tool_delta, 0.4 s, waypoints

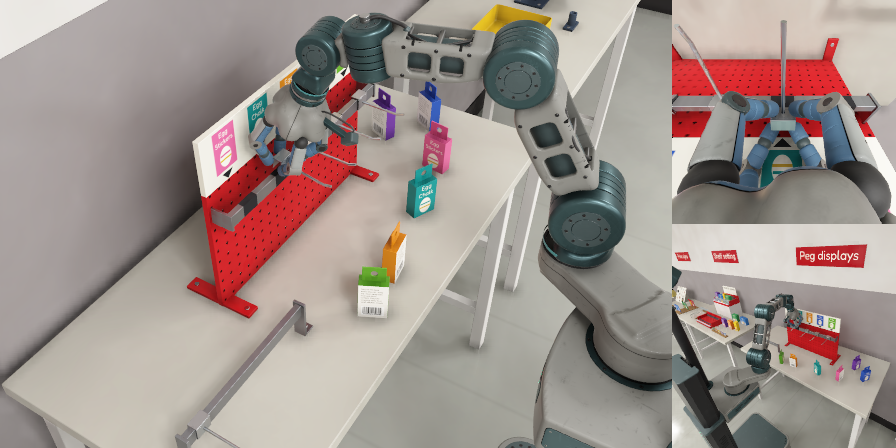R -97 802 1054, -30 94 18, -93 -25 -26, 26, tips 0 -22 155, 22 0 156, 0 23 156, -23 0 156. Base. Camera 1073, 0 67 74, 100 0 0

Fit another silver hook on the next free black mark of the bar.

R498500501500500500485t500516491i471500483m500471483r530500482
